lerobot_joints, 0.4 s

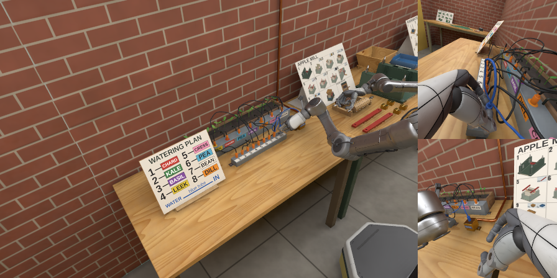R joints 24 53 -37 115 62 -41 58, 607 -164 127, -12 72 -68, 99 12 -4, 11, tips 16 31 122, 18 70 123, 7 47 80, -11 43 71. L joints 42 1 -31 58 -32 -98 156, 764 180 76, 69 19 -69, 29 -96 2, 2, tips 18 -38 122, 19 -63 123, 7 -49 67, -11 -47 60. Torso joints 763. Base. Camera -126 1153 1003, 70 -39 -60, -56 -82 -12
{"right_j1.pos": 24.4, "right_j2.pos": 53.5, "right_j3.pos": -36.5, "right_j4.pos": 115.2, "right_j5.pos": 61.7, "right_j6.pos": -40.8, "right_j7.pos": 57.9, "right_grip.pos": 11, "right_thumb_x.pos": 16.5, "right_thumb_y.pos": 31.2, "right_thumb_z.pos": 122.3, "right_index_x.pos": 17.9, "right_index_y.pos": 70.0, "right_index_z.pos": 123.3, "right_middle_x.pos": 7.2, "right_middle_y.pos": 46.8, "right_middle_z.pos": 79.8, "right_ring_x.pos": -10.7, "right_ring_y.pos": 43.5, "right_ring_z.pos": 70.8, "left_j1.pos": 41.7, "left_j2.pos": 0.7, "left_j3.pos": -31.0, "left_j4.pos": 58.1, "left_j5.pos": -31.7, "left_j6.pos": -98.5, "left_j7.pos": 155.6, "left_grip.pos": 2, "left_thumb_x.pos": 17.6, "left_thumb_y.pos": -38.2, "left_thumb_z.pos": 122.3, "left_index_x.pos": 18.7, "left_index_y.pos": -62.9, "left_index_z.pos": 123.4, "left_middle_x.pos": 7.0, "left_middle_y.pos": -49.1, "left_middle_z.pos": 67.2, "left_ring_x.pos": -10.7, "left_ring_y.pos": -46.9, "left_ring_z.pos": 59.8, "t1.pos": 763.4, "forward.pos": 0.0, "left.pos": 0.0, "turn_left.pos": 0.0}

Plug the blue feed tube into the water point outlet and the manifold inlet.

{"right_j1.pos": 23.9, "right_j2.pos": 53.8, "right_j3.pos": -36.5, "right_j4.pos": 115.4, "right_j5.pos": 61.9, "right_j6.pos": -40.5, "right_j7.pos": 57.5, "right_grip.pos": 10, "right_thumb_x.pos": 16.5, "right_thumb_y.pos": 31.6, "right_thumb_z.pos": 121.9, "right_index_x.pos": 17.8, "right_index_y.pos": 69.9, "right_index_z.pos": 123.3, "right_middle_x.pos": 7.1, "right_middle_y.pos": 46.8, "right_middle_z.pos": 79.4, "right_ring_x.pos": -10.7, "right_ring_y.pos": 43.5, "right_ring_z.pos": 70.9, "left_j1.pos": 40.9, "left_j2.pos": 1.7, "left_j3.pos": -33.3, "left_j4.pos": 58.5, "left_j5.pos": -32.0, "left_j6.pos": -97.1, "left_j7.pos": 159.6, "left_grip.pos": 0, "left_thumb_x.pos": 22.6, "left_thumb_y.pos": -48.3, "left_thumb_z.pos": 118.2, "left_index_x.pos": 20.7, "left_index_y.pos": -53.9, "left_index_z.pos": 119.4, "left_middle_x.pos": 7.1, "left_middle_y.pos": -48.7, "left_middle_z.pos": 67.5, "left_ring_x.pos": -10.7, "left_ring_y.pos": -46.1, "left_ring_z.pos": 60.3, "t1.pos": 763.5, "forward.pos": 0.0, "left.pos": -0.1, "turn_left.pos": 0.0}
